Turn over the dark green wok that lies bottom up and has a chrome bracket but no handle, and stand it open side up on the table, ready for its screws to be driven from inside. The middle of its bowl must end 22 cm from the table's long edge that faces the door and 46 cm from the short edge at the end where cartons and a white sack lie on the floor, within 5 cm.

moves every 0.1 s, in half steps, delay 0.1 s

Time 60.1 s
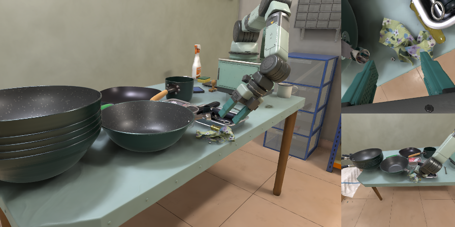C520 R550587468446583515577542548065e598487520

R492518516551412474500
R491514514545420482500
R495514511534440490500
R495508506521464494500
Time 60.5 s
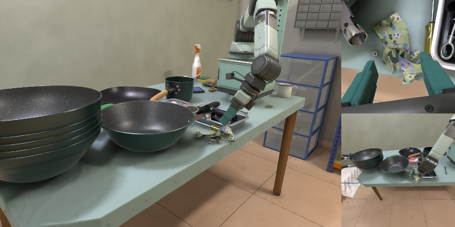C520 R548590471452587514539506592065e587484522

hold
R497500501503496499500
R500500500
hold
R497502501
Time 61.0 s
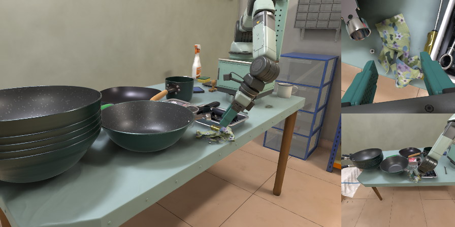C520 R548591471452587515529500596065e585484522

R492508503
R485518504
R478530505
R472540507
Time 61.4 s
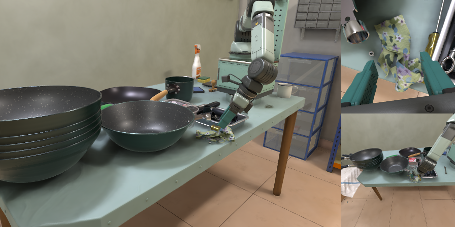C520 R546593472452586515529500596065e585485522

R475546506
R480544504
R488540503
R491530500
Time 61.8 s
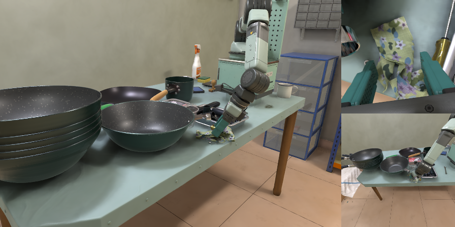C520 R541602473452586515529500596065e582492520

R497522501
R497512501
R500506500
hold
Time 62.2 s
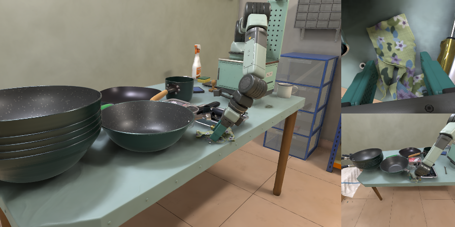C520 R541606473452586515529500596065e581496519

R500500500500500500460
R500500500500500500460
R500500500500500500460
R500500500500500500490
R500500500500500500490
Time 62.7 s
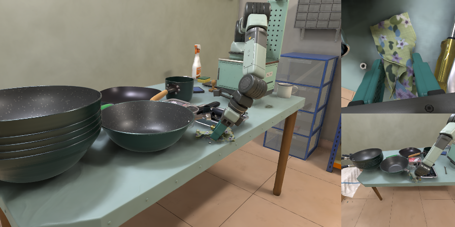C520 R541606473452586515529500596035e581496519

R500500500500500500490
R500500500500500500490
R500500500500500500490
R500500500500500500490
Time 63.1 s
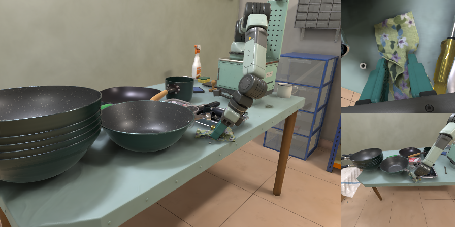C520 R541606473452586515529500596023e581496519

R500500500500500500493
R500500500500500500493
hold
hold
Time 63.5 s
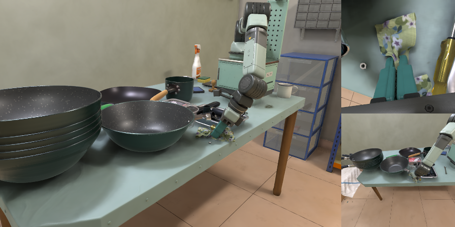C520 R541606473452586515529500596006e581496519

hold
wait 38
R504490500
R508476497
R512456493
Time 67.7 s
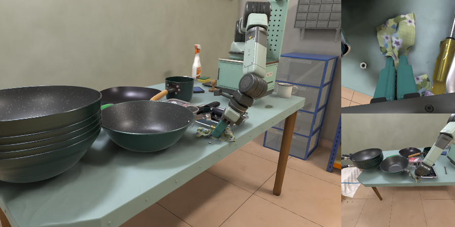C520 R541605473452586514529500596006e581495519

R515442487
R513434473502498505500
R509436460504496511500
R497448447505492518500
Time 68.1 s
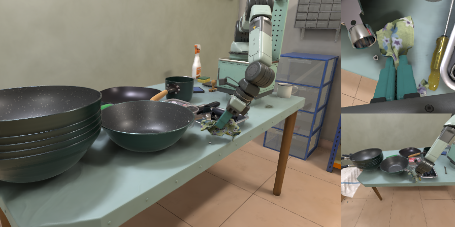C520 R544593469450585515528500596006e583489521

R488460438506488521500
R478478436505482522500
R469488440505478522500
R463500444504476524500
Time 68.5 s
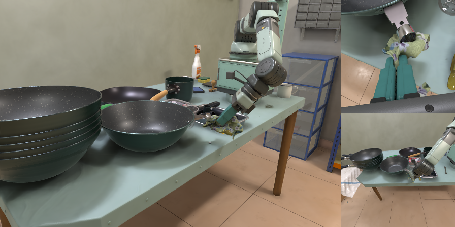C520 R541586457437577512519500598006e588495519

R457510450502474523500
R454520458501472521500
R450526460500472518500
R448534466500474513500
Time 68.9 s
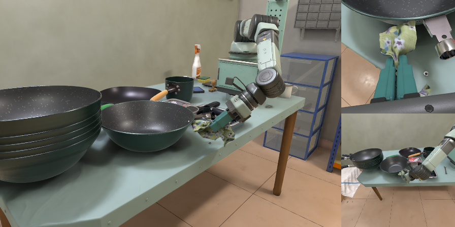C520 R532588447425566501501500600006e589508517

R446540469499474511500
R446544474497474505500
R446546478498478504500
R452544484499484502500
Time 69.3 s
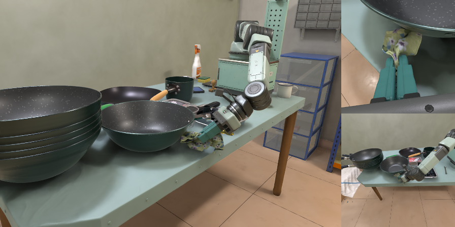C520 R521596441422562487483500599006e585518517

R461538488498490499500
R471528490498494499500
R480520495
R491510496
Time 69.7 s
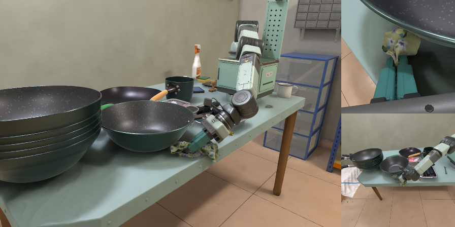C520 R514603439423561482477500597006e579529520

hold
R500500500
hold
hold
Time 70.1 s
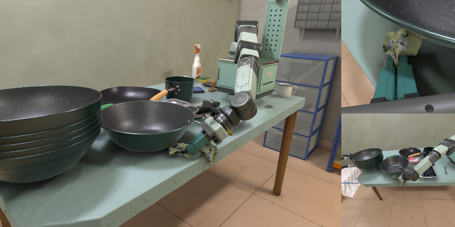C520 R513604439423561481477500597006e578533521

hold
R500500500500500500526
hold
hold
hold
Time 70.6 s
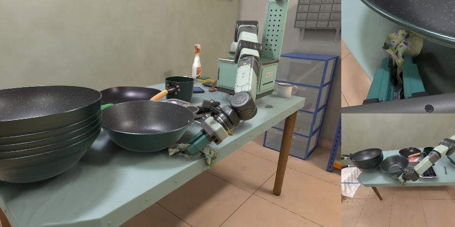C520 R513604439423561481477500597025e578533521

hold
R504494502
R508486502
R516472499
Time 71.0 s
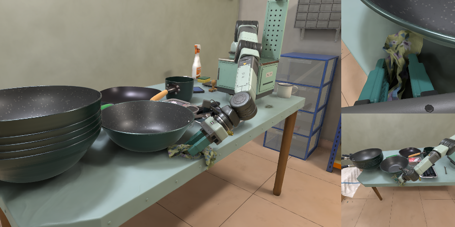C520 R513604439423561481477500597032e578532520

R523462502
R531448504
R538438505
R540434504
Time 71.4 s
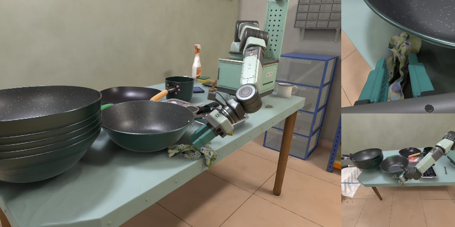C520 R518596439423561481476500597032e582518518

R542432505
R540432504
R538434505
R534442503
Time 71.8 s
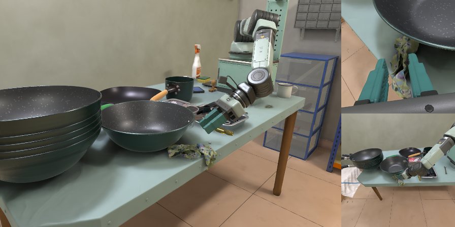C520 R526583440423561481476500597032e589502517

R528454502
R519468502
R513478502
R506488501
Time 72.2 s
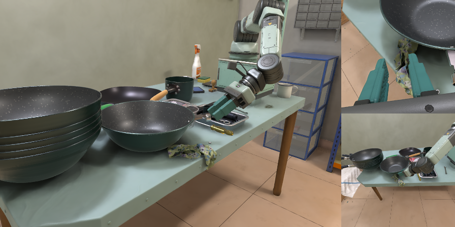C520 R532573441423561481476500597032e593493519

hold
hold
hold
hold
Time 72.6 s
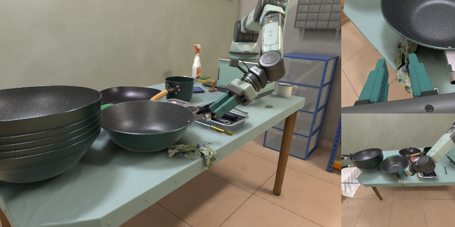C520 R533571441423561481477500597032e593491519

hold
hold
hold
hold
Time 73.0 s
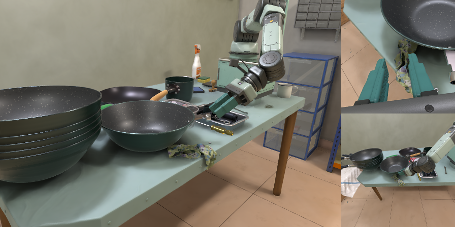C520 R533571441423561481477500597032e593491519

hold
hold
hold
hold
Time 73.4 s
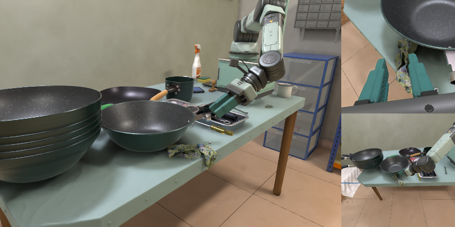C520 R533571441423561481477500597032e593491519

done
